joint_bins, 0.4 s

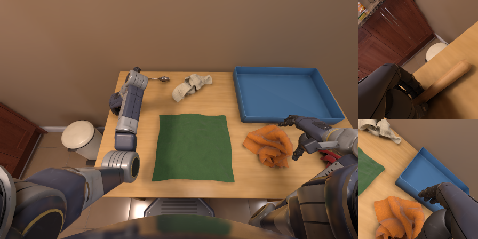R joints 97 11 -42 132 39 -110 -29, 304 -361 1036, 0 0 -100, 100 0 0, 96, tips 15 -12 123, 21 106 124, 4 106 125, -13 107 122, -28 104 102. L joints -13 32 10 65 -42 -95 86, 536 269 876, -1 0 -100, -6 -100 0, 12, tips 16 -32 124, 21 -59 126, 4 -59 125, -13 -58 122, -28 -56 109. Torso joints 678. Base. Head 0 60. Camera 100 -1 1522, 50 0 -87, 0 -100 0

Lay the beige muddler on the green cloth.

128 128 128 128 128 128 128 255 128 128 128 128 128 128 128 128 128 128 128 128 128 128 128 127 129 127 137 127 119 122 0 128 128 128 128 128 128 128 128 128 128 128 128 128 128 128 128 128 128 128 128 128
